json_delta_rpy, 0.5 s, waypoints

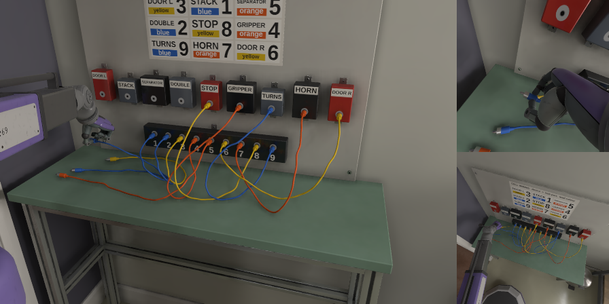R 678 443 882, -9 31 -95, 99 9 -6, 0, tips 17 36 104, 19 59 104, 7 32 70, -8 28 65, -17 31 56. Base. Camera -23 -525 1367, 76 49 -42, 53 -85 -1

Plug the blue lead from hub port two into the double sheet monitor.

{"arm": {"position": {"x": -3.8, "y": -50.9, "z": 83.9}, "rotation": {"roll": -0.8, "pitch": 0.6, "yaw": -22.4}, "thumb": {"thumb_x": 0.9, "thumb_y": 8.6, "thumb_z": -5.2}, "index": {"index_x": 1.9, "index_y": -9.6, "index_z": -5.5}, "middle": {"middle_x": 0.0, "middle_y": -0.2, "middle_z": 0.3}, "ring": {"ring_x": -0.1, "ring_y": 0.6, "ring_z": -1.4}, "little": {"little_x": 0.4, "little_y": 0.1, "little_z": 0.5}}}
